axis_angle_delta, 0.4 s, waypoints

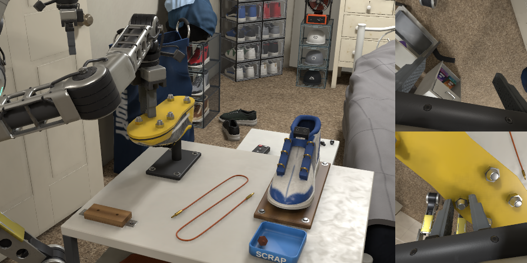R 459 -73 189, 0 0 -100, 33 -94 0, 26. L 294 370 259, 0 0 -100, 0 100 0, 110. Base. Camera 283 -1210 633, 24 88 -40, 97 -26 -1

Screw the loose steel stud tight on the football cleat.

right position: 0.0 0.0 0.0; rotation: -0.03 0.00 -1.00 2.3; gripper: 0.0
left position: -0.1 0.1 0.0
base: 0.0 0.0 0.0
